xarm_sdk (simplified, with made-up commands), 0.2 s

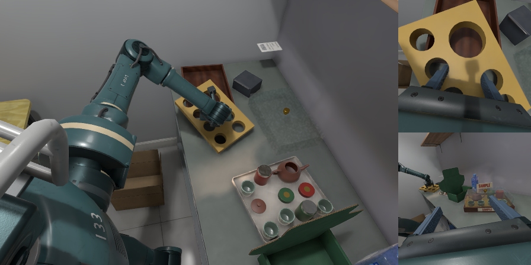R 419 -377 866, 42 90 -7, 91 -42 8, 110. L 297 635 711, -6 64 -77, 100 7 -2, 73. Base. Camera 270 -51 1479, -2 61 -79, 100 7 2
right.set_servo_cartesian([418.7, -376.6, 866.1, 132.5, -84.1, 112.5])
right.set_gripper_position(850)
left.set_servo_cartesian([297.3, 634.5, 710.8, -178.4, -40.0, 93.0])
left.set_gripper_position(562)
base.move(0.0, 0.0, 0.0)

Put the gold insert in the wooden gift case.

right.set_servo_cartesian([418.5, -376.7, 866.2, 132.3, -84.1, 112.7])
left.set_servo_cartesian([291.8, 646.6, 737.9, -178.1, -39.1, 90.3])
left.set_gripper_position(487)
base.move(0.0, 0.1, 0.0)
